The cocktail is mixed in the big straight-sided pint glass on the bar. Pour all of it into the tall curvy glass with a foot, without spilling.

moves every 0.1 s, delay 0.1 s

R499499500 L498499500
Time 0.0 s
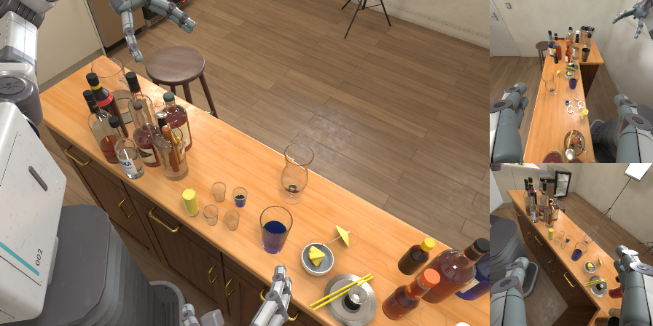C553 R498632290497555584592470524126t500425646i512574647m488574647e441665208 L454617423563557447436501424126t500575645i512426647m488426647e342634480

R498504502501501500500t500506500i500494500m500494500
R498511506501504501500t500512500i500489500m500489500 L499499499
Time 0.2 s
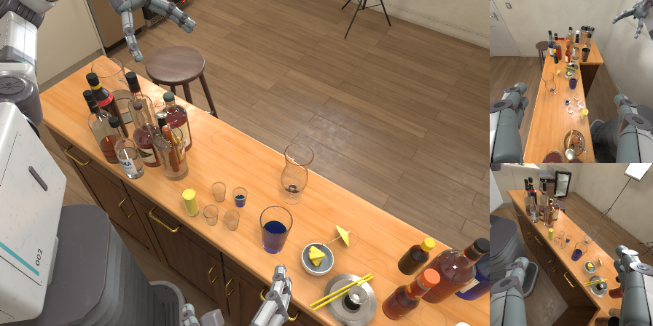C553 R498632291497554584592470523126t500426646i512572647m488572647e441666208 L454617424563557447436500424126t500575645i512426647m488426647e342634480

R497523512502507502500t500511500i500489500m500489500
R497534518504510503500t500504501i500498501m500498501
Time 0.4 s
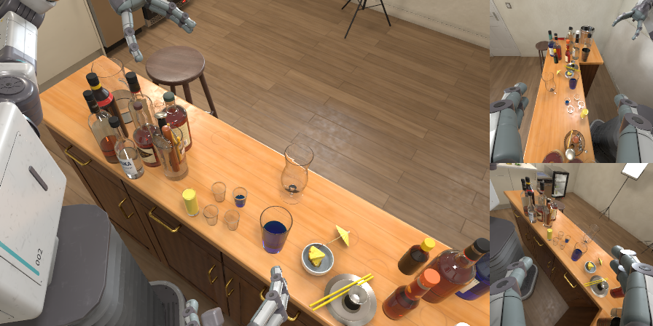C553 R497639294502553585594471516109t500436646i512563647m488563647e438668206 L454617423563557447435500424126t500575645i512426647m488426647e342634480

R497543522505512504500t500515502i500489502m500489502
R497546525505513504500t500500499i500498499m500498499
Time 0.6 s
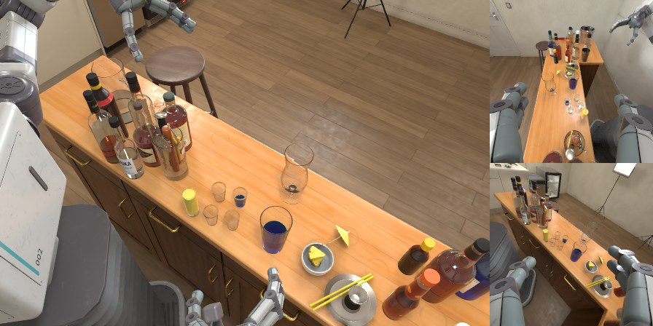C553 R497649299508550586596474506101t500442648i512560648m488560648e432672204 L454617423563557447435500424126t500575645i512426647m488426647e342634480

R497547526504513504500t500499499i500499499m500499499
R498549527505514505500t500501500i500499500m500499500
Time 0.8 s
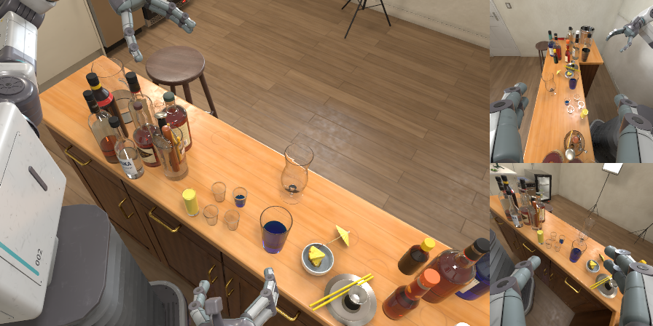C553 R497656303513548587597476499102t500439646i512559647m488559647e426676203 L454617423563557447435501424126t500575645i512426647m488426647e342634480

R499549527505514505500t500519501i500487501m500487501
R499547527505514504500t500504500i500497500m500497500
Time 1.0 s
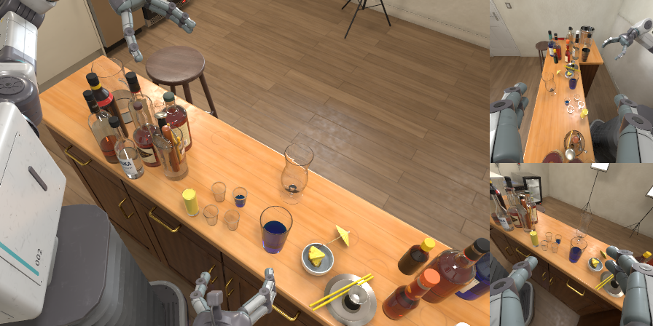C553 R497667309520545587597480488095t500445647i512557648m488557648e422680202 L454617423563557447435500424126t500575645i512426647m488426647e343634480

R500547528505514504500t500493498i500504498m500504498
R501547528505514504500i500509498m500509498
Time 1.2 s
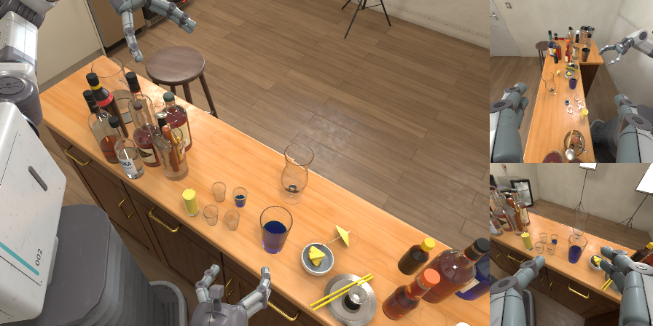C553 R498680317530542586595485474097t500442646i512557647m488557647e419684203 L454617423563557447435500424126t500575645i512426647m488426647e343634480

R503548528505514504500i500506499m500506499
R504547528504514504500
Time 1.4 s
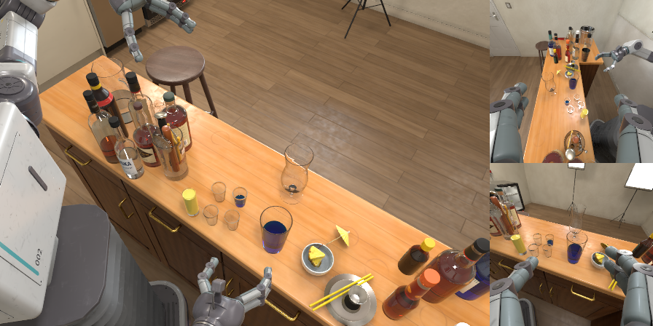C553 R499688321535541584594488467104t500438646i512560646m488560646e417689205 L454617423563557447435500424126t500575645i512426647m488426647e343634480

R505547529504514505500
R507546530505514504500
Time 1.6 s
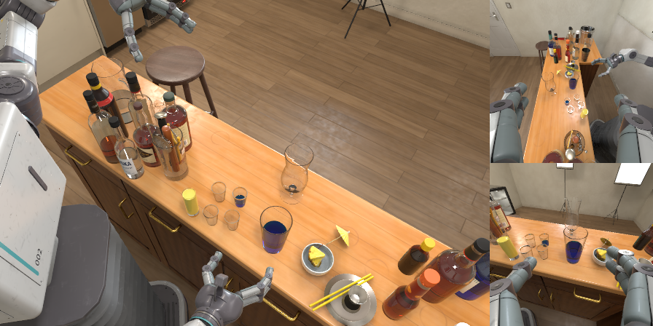C553 R500698328542540581590492457106t500438645i512561647m488561647e417694209 L454617423563557447435501424126t500575645i512426647m488426647e342634480

R510542528505513504500
R511539527504512504500
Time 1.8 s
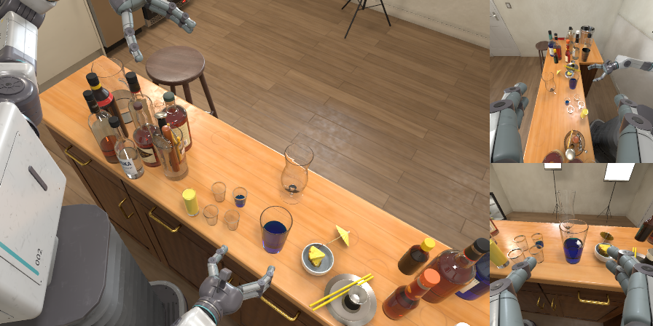C553 R502708334549538579586497448106t500438645i512561647m488561647e417700215 L454617424563557447436500424126t500575645i512426647m488426647e342634480

R511530522502509502500
R508521516
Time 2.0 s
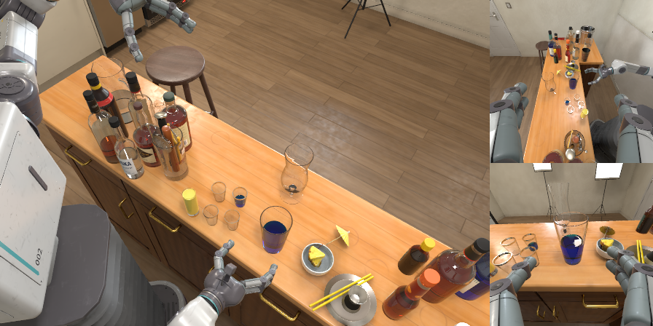C553 R505715340553537576582500442106t500438645i512561647m488561647e417706222 L454617424563557447436500424126t500575645i512426647m488426647e342634480

R505510507500501500500
L498498498
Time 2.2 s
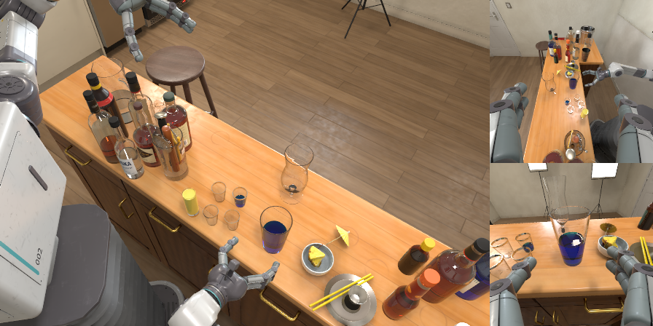C553 R506718342554537575581500442106t500438645i512561647m488561647e417708224 L454617424563557447436500424126t500575645i512426647m488426647e342634480

hold
hold
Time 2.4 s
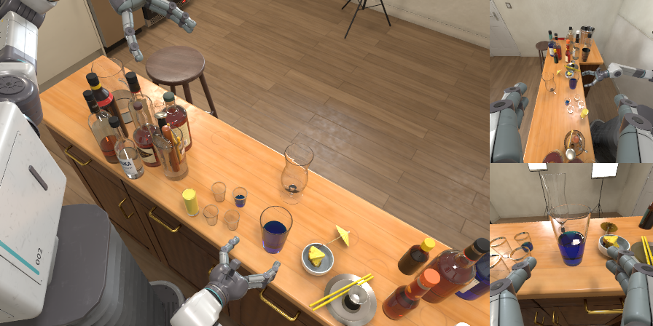C553 R506718342554537575581500442106t500438645i512561647m488561647e417708224 L454617424563557447436500424126t500575645i512426647m488426647e342634480

hold
hold
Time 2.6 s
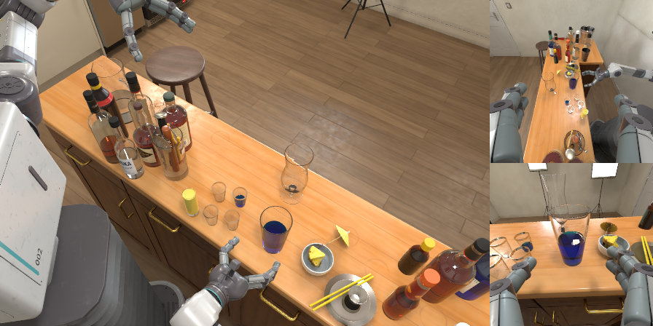C553 R506718342554537575581500442106t500438645i512561647m488561647e417708224 L454617424563557447436500424126t500575645i512426647m488426647e342634480

hold
R499498498e498502501
hold
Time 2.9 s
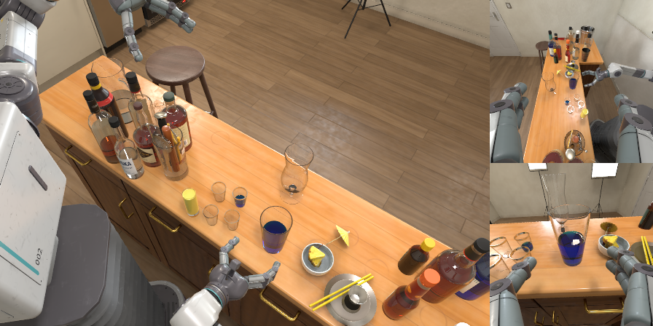C553 R506718342554537575581500442106t500438645i512561647m488561647e417708224 L454617424563557447435500424126t500575645i512426647m488426647e342634480

R498498498
hold
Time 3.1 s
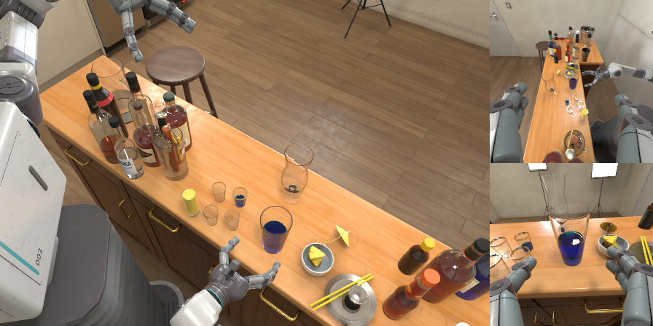C553 R506717342554537575581500442106t500438645i512561647m488561647e417709224 L454617424563557447435500424126t500575645i512426647m488426647e342634480

hold
R503501504t500506500i500496500m500496500
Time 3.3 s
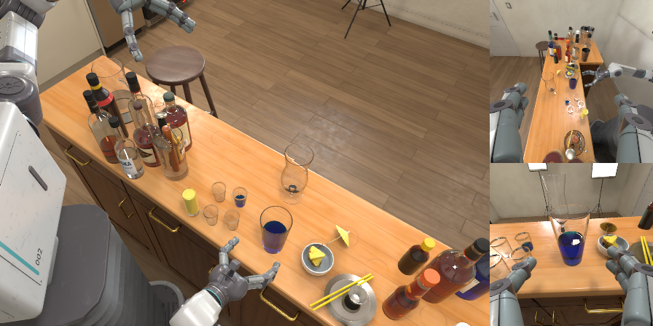C553 R506717341554537575581500442106t500438645i512561647m488561647e417708224 L454617424563557447435500424126t500575645i512426647m488426647e342634480

R508505510t500507500i500491500m500491500
R513509518i500495500m500495500
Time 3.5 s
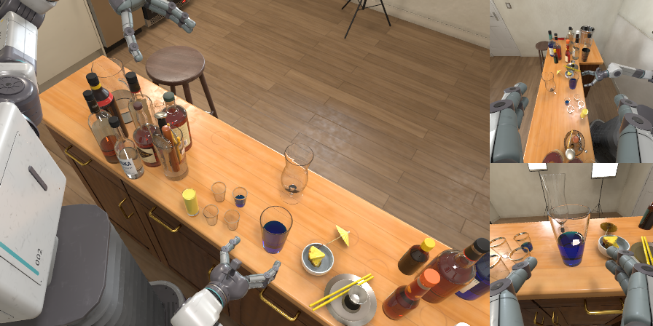C553 R508719344554537575581500442098t500442645i512557647m488557647e418710227 L454617424563557447435500424126t500575645i512426647m488426647e342634480

R517511523i500495500m500495500
R518512525i500496500m500496500
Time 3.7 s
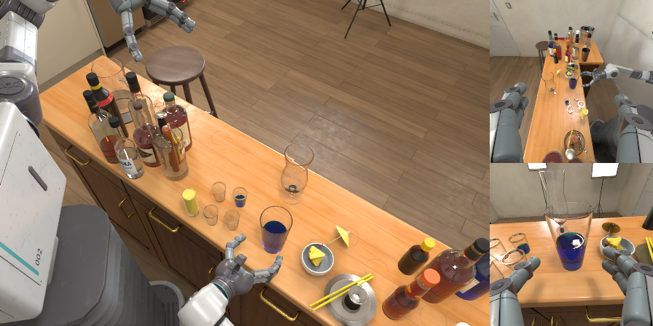C553 R513722350554537575581500442092t500444645i512554646m488554646e421711232 L454617424563557447436500424126t500575645i512426647m488426647e342634480

R517511522t500501500
R513509518t500502500
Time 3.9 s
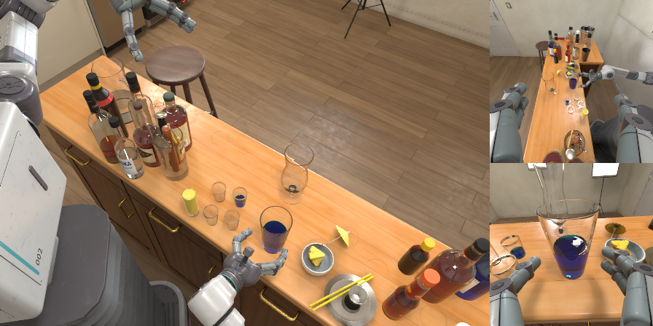C553 R515724354554537575581500442090t500445645i512552646m488552646e424713237 L454617424563557447436500424126t500575645i512426647m488426647e342634480

R510506514t500500501
R508504510t500506500i500494500m500494500
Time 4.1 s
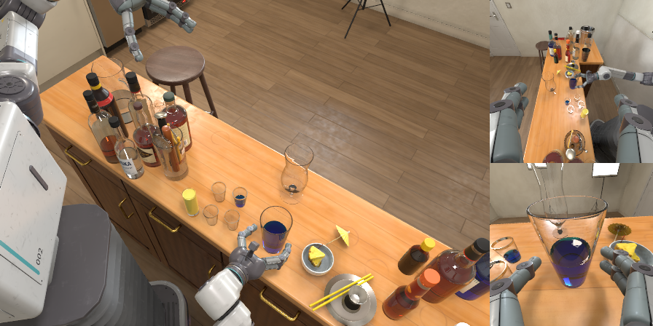C553 R518726358554537575581500442088t500446646i512551646m488551646e426713241 L454617424563557447436500424126t500575645i512426647m488426647e342634480

R506503507t500502500i500499500m500499500
R503501504t500505500i500497500m500497500
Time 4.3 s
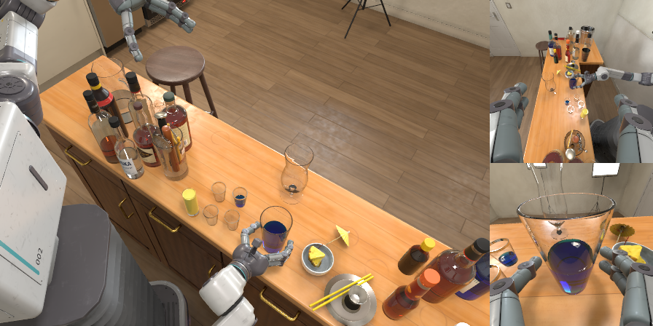C553 R520727360554537575581500442083t500449646i512548646m488548646e428713243 L454617424563557447436500424126t500575645i512426647m488426647e342634480

R500500501t500499500i500502500m500502500
Rt500499500
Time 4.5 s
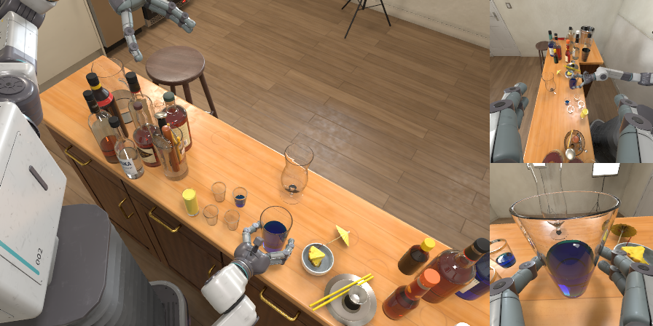C553 R520727360554537575581500442083t500449646i512549647m488549647e428714244 L454617424563557447436500424126t500575645i512426647m488426647e342634480

Rt500501500i500497500m500497500
Rt500505500i500495500m500495500
Rt500506500
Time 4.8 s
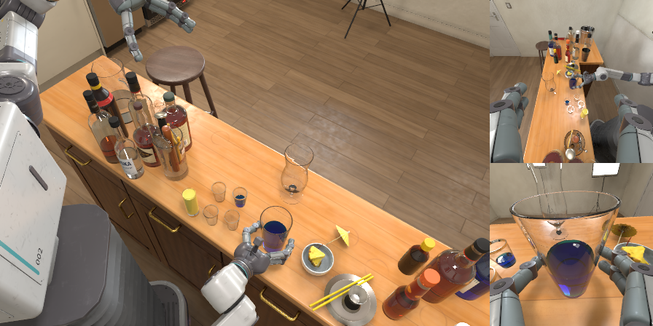C553 R520727360554537575581500442080t500450646i512547646m488547646e428714244 L454617424563557447435500424126t500575645i512426647m488426647e342634480

Ri500495500m500495500
Ri500495500m500495500
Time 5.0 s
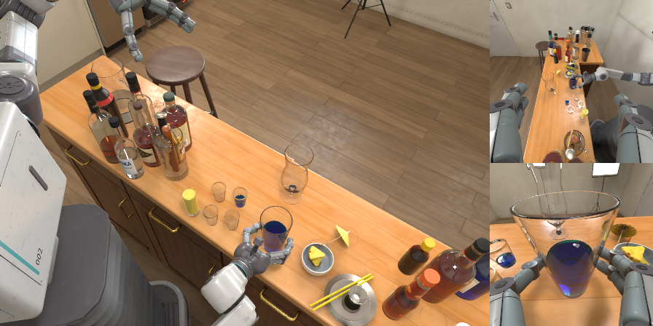C553 R520727360554537575581500442073t500454646i512544646m488544646e428714244 L454617424563557447435500424126t500575645i512426647m488426647e342634480

Rt500502500i500495500m500495500
Rt500502500i500495500m500495500
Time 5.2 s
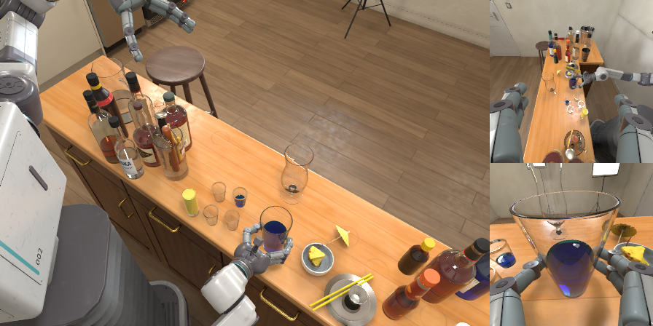C553 R520727360554537575581500442069t500455646i512541647m488540647e428714244 L454617424563557447435500424126t500575645i512426647m488426647e342634480

Rt500503500i500499500m500495500
Rt500499500m500499500
Rt500513499i500490499m500491499
Rt500527495i500479497m500481497
Rt500537490i500471494m500472494
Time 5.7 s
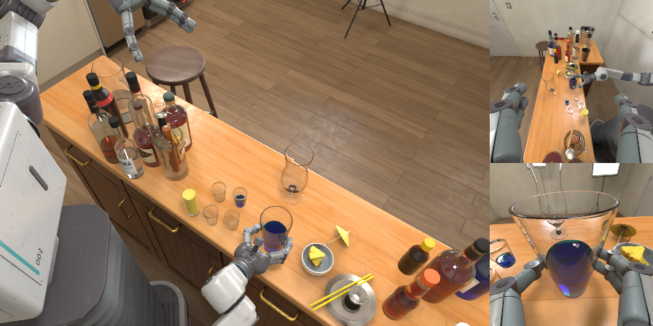C553 R520727360554537575581500442066t500456646i512540646m488539646e428714244 L454617424563557447435500424126t500575645i512426647m488426647e342634480

hold
Rt500536490i500470493m500470493
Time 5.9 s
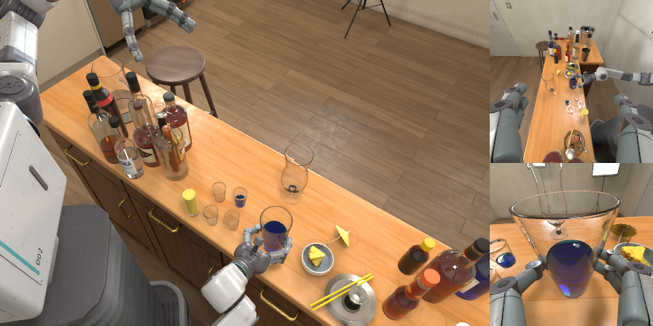C553 R520727360554537575581500442064t500458645i512540646m488539646e428714244 L454617424563557447436500424126t500575645i512426647m488426647e342634480

hold
hold
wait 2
